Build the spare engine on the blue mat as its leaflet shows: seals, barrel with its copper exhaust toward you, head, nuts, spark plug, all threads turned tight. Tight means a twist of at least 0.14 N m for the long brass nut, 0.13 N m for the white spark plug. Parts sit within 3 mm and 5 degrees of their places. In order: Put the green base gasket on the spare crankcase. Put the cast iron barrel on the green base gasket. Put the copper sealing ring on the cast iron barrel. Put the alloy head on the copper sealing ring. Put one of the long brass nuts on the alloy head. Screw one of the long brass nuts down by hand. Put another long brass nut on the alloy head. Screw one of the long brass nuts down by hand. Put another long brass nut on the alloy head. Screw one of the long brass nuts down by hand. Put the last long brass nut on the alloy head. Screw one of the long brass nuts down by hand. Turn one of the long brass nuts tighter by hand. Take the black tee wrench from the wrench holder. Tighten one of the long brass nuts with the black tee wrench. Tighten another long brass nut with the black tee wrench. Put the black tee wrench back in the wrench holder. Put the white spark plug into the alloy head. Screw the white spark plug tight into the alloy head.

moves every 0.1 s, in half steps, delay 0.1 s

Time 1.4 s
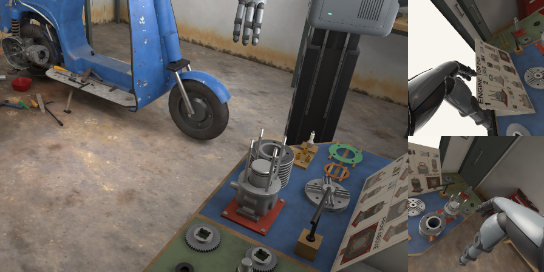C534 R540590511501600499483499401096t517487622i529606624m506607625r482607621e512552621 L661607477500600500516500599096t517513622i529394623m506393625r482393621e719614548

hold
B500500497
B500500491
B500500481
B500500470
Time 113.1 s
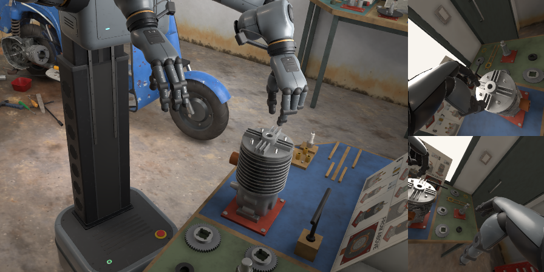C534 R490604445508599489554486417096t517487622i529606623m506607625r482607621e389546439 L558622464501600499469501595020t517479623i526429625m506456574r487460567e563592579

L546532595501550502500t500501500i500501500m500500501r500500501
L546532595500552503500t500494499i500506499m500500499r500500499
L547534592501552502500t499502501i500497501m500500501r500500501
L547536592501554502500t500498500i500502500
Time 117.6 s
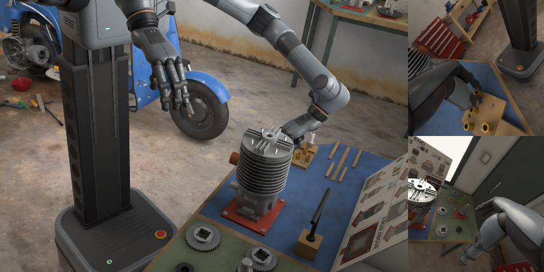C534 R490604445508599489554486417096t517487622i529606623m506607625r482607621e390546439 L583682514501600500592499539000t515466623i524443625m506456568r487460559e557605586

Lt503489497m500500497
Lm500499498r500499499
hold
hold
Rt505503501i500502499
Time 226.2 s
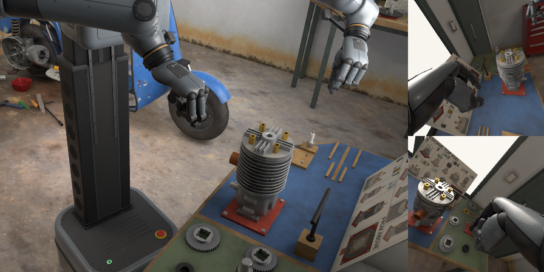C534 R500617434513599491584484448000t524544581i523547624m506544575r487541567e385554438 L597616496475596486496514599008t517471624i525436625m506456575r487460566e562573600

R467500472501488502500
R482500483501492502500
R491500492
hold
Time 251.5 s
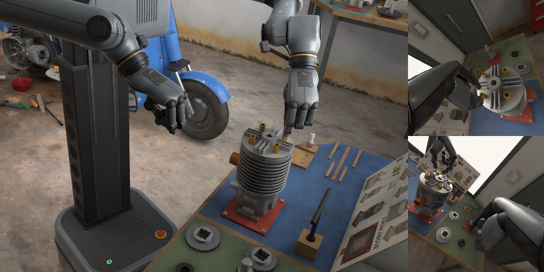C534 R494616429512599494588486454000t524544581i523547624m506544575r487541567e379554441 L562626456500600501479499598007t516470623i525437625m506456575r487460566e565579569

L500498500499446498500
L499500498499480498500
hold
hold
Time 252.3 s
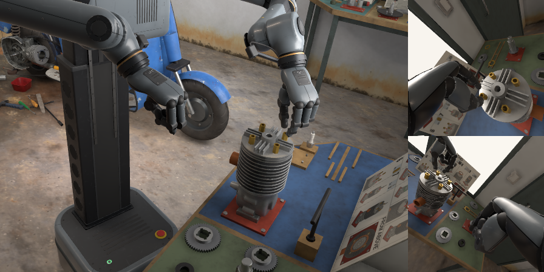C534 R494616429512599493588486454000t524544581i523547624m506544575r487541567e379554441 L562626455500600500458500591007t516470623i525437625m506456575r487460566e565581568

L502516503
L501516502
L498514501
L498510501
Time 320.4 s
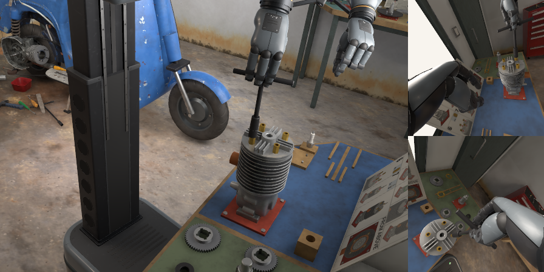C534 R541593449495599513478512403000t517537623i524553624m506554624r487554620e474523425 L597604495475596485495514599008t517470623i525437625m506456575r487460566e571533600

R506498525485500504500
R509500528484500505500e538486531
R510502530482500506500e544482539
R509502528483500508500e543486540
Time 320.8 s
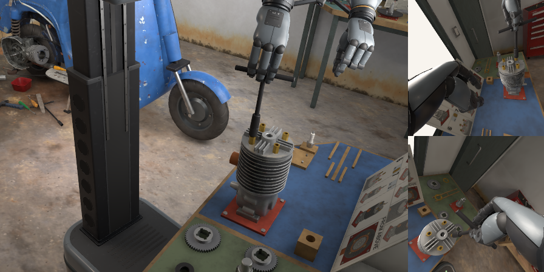C534 R543593454492600501478499403000t517537623i524553624m506554624r487554620e482520431 L597604496475596485495514599008t517470623i525437625m506456575r487460566e571533600

R506502525485500506500e535486536
R504500519487500502500e530488533
R503500510493500500500e517494520
hold
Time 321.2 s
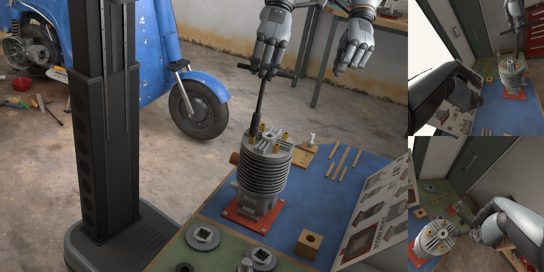C534 R544593458489599492478489403000t517537623i524553624m506554624r487554620e488518438 L598604496474596485495514599008t517470623i525437625m506456575r487460566e571533600

hold
hold
R499500498500498500500
R498502497e498490501
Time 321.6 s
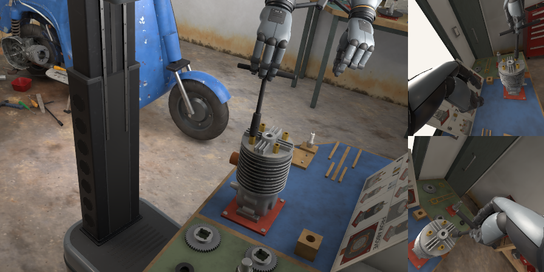C534 R544594457489599492478489403000t517537623i524553624m506554624r487554620e488518438 L597604495475596485495514599008t517470623i525437625m506456575r487460566e571533600

R496500495e498480504
R496498495e498482504
R495500494e496484501
R497498492e496484501
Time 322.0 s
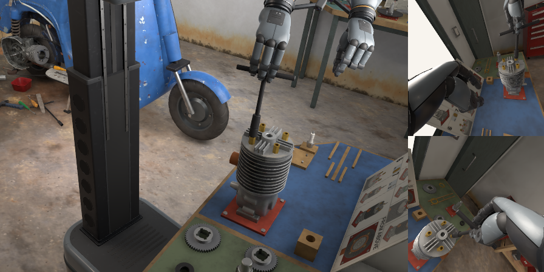C534 R543594456489599492478489403000t517537623i524553624m506554624r487554620e488515439 L597604496474596485495514599008t517470623i525437625m506456575r487460566e571533600

R497498492503500500500e494484499
R497498492504500499500e493486498
R496498488508500497500
R494498485510500497500
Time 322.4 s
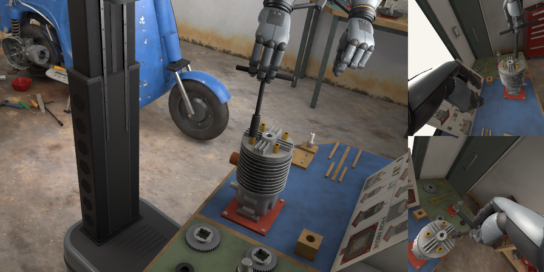C534 R543594454490599495478493403000t517537623i524553624m506554624r487554620e486512437 L598604496474596485495514599008t517470623i525437625m506456575r487460566e571533600

R493500480512500496500
R493500480514500495500
R493500480514500495500
R493502480512500496500
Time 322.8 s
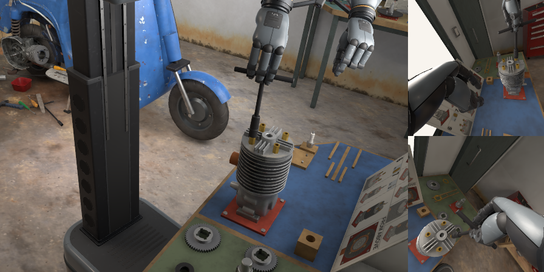C534 R541593451494600505478504402000t517537623i524553624m506554624r487553620e479512432 L597604496475596485495514599008t517470623i525437625m506456575r487460566e571533600

R495504484510500497500
R496504485510500497500
hold
hold
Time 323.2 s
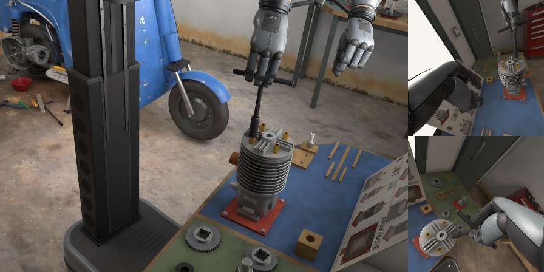C534 R541593448496599513479511403000t517537623i524552624m506554624r487553620e475512428 L597604496475596485495514599008t517470623i525437625m506456575r487460566e571533600

hold
R500504500
hold
R499500498
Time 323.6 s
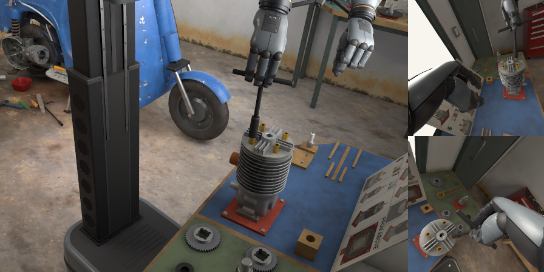C534 R541593448496599513479511403000t517537623i524552624m506554624r487553620e475512428 L597604496475596485495514599008t517470623i525437625m506456575r487460566e571533600

R500496500500498500500
R503496508494488502500
R506498515489478506500
R508498521488472507500
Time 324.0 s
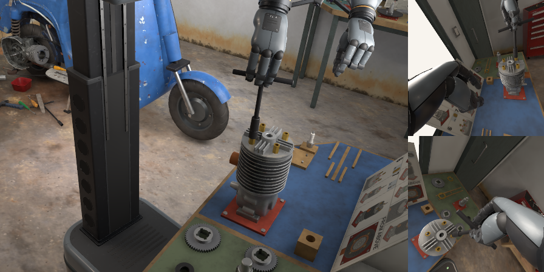C534 R541593449493599508487507401000t517537623i524553624m506554624r487553620e477511430 L597604495475596485495514599008t517470623i525437625m506456575r487460566e571533600

R508498524488470507500
R508500524488470507500
R507500520488470507500
R506502518488470507500
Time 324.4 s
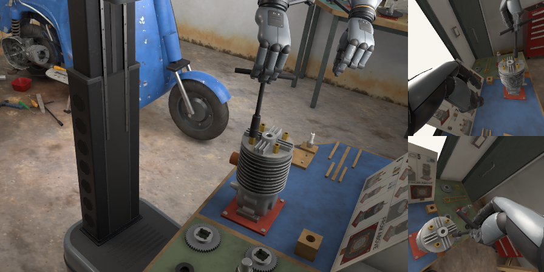C534 R543593454486599496510498401000t517537623i524553624m506554624r487553620e481509434 L598604496475596485495514599008t517470623i525437625m506456575r487460566e571533600

R506502518489472508500
R504504519490476507500
R505504516492480506500
R503502508496488505500
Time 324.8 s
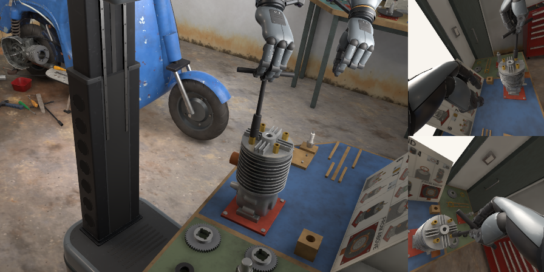C534 R544594457482597486528491405000t517537623i524552624m506554624r487553620e485508438 L597604496475596485495514599008t517470623i525437625m506456575r487460566e571533600

hold
R499500498500500500500
hold
hold
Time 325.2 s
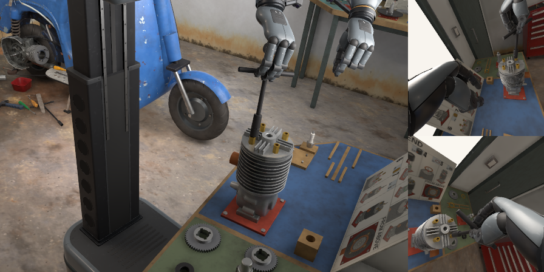C534 R544594457481597485530491405000t517537623i524552624m506554624r487553620e485508438 L597604495475596485495514599008t517470623i525437625m506456575r487460566e571533600

R498498501
R500496500
R501494502503502500500
hold
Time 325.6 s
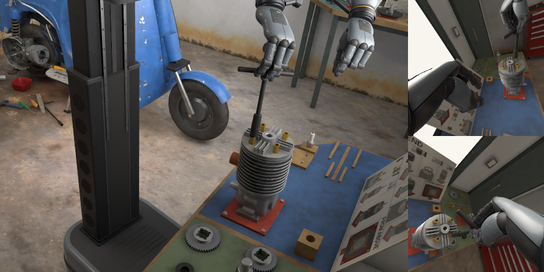C534 R544594458481597486530492405000t517537623i524552624m506554624r487553620e485508438 L598604496474596485495514599008t517470623i525437625m506456575r487460566e571533600

R500500503501502502500
R500504503
R499502498
R498500494
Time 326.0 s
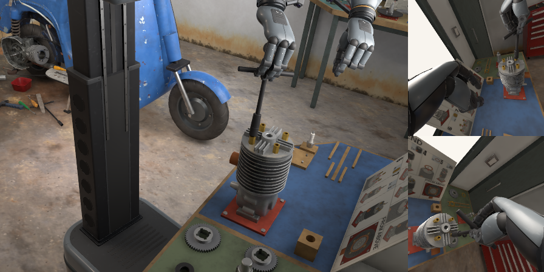C534 R544594458480597487529493405000t517537623i524552624m506554624r487553620e485509438 L597604496475596485495514599008t517470623i525437625m506456575r487460566e571533600

R497498492
R497498492
R497498492502500499500
R497498492504500499500
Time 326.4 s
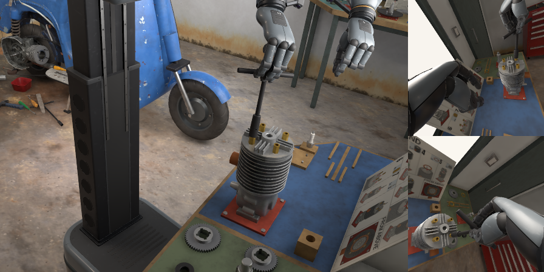C534 R544594456481597487529493404000t517537623i524552624m506554624r487554620e484508437 L597604496475596485495514599008t517470623i525437625m506456575r487460566e571533600

R494496489508500497500
R494496485511500494500
R494496482512500496500t500524490
R493496480512500496500
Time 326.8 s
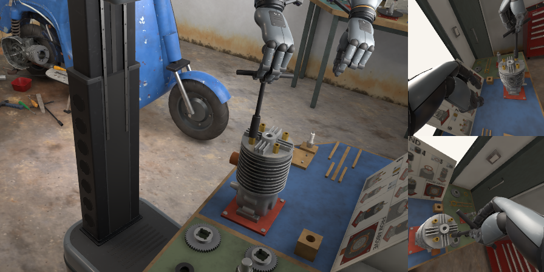C534 R543594453483598495529500404000t517537623i524552624m506554624r487554620e479508432 L597604496474596485495514599008t517470623i525437625m506456575r487460566e571533600

R493498480512500496500
R494498482512500496500
R494500485512500496500
R495500486510500497500
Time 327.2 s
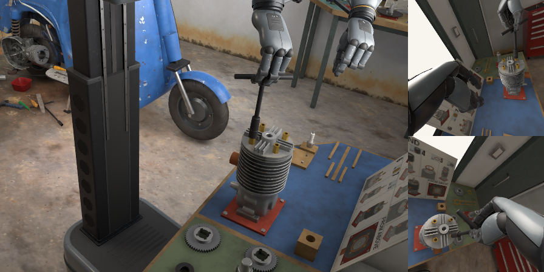C534 R541594450486599505529508405000t517537623i524552624m506554624r487554620e472509427 L597604496474596485495514599008t517470623i525437625m506456575r487460566e571533600

R497498492506500498500
R498498497
hold
hold
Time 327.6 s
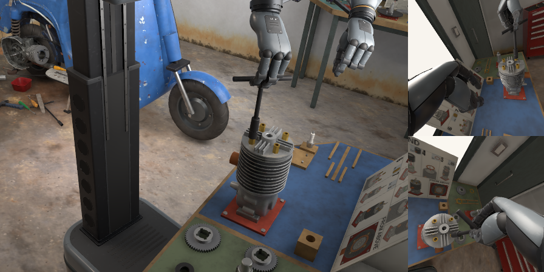C534 R541594449487599508529511405000t517537623i524552624m506554624r487554620e470509426 L597604495475596485495514599008t517470623i525437625m506456575r487460566e571533600

hold
hold
R500500500
R502504499501500502500
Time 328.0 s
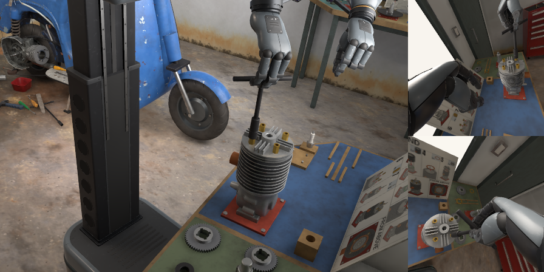C534 R541594449487599507529511405000t517537623i524552624m506554624r487554620e470509426 L597604496475596485495514599008t517470623i525437625m506456575r487460566e571533600

R502506499
R500508500
R500508500
R500508500
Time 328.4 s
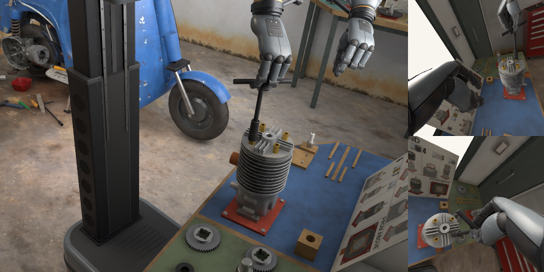C534 R541596449486599508529512405000t517537623i524552624m506554624r487554620e471510426 L598604496475596485495514599008t517470623i525437625m506456575r487460566e571533600

R497504500500504500500
R497500500500512500500
R499498498500516500500
R500498500500518500500
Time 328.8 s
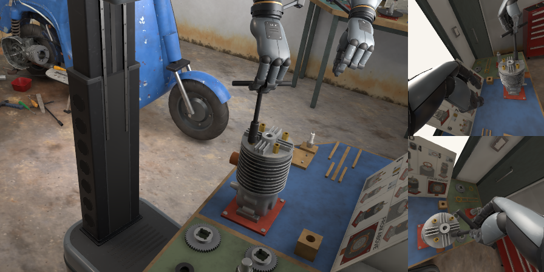C534 R541597449487599509522512403000t517537623i524552624m506554624r487554620e472511426 L597604496475596485495514599008t517470623i525437625m506456575r487460566e571533600

R500500500500518500500
R499500498500518500500
R499498498500520500500
R499500498500520500500
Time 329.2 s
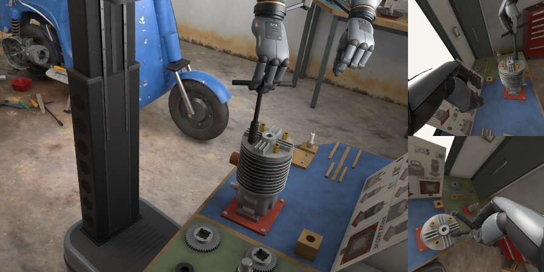C534 R541597449489599511508512401000t516536623i524551623m506554624r487556620e474512427 L597604496475596485495514599008t517470623i525437625m506456575r487460566e571533600

R499500498500518500500i499491496m500492496r500492496
R499500498500518500500
R497500500500520500500
R496500498500520500500
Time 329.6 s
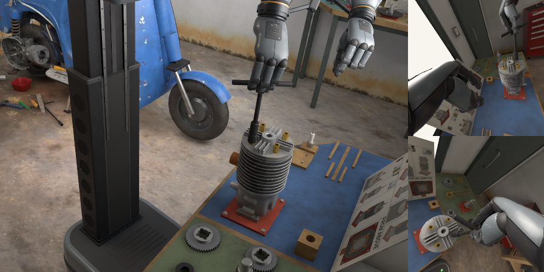C534 R541597449490599512495512401000t514535623i524550623m506554624r486558621e475513428 L598604496475596485495514599008t517470623i525437625m506456575r487460566e571533600

R498500497500520500500t504526489i500493497r501490495
R497498500500520500500
R497498500500520500500
R496498498500520500500
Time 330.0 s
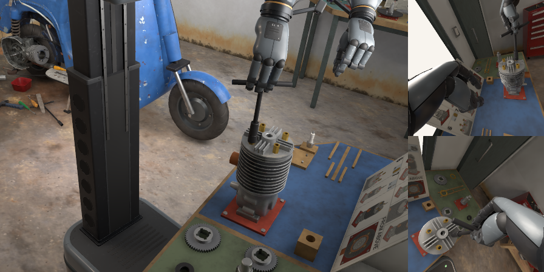C534 R541597448492599513482512402000t513535623i524549623m506554624r486561621e477514429 L598604496474596485495514599008t517470623i525437625m506456575r487460566e571533600

R496498498500522500500t507527489i500496498r501488494
R496498498500522500500
R494498499500518500500
R497498500500514500500
